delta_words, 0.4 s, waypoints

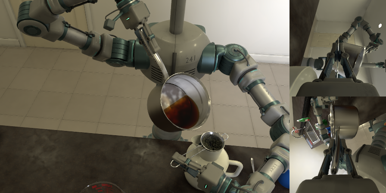R 22 467 672, 49 76 -43, -58 65 50, 13. L 96 697 436, -80 -1 60, 0 -100 -1, 1. Base. Camera 905, 0 71 71, 100 0 0

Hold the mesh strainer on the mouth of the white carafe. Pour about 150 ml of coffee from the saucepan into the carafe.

R right 6 up 9 away 1 tipright 1 close 13 L down 1 tipleft 1 close 1
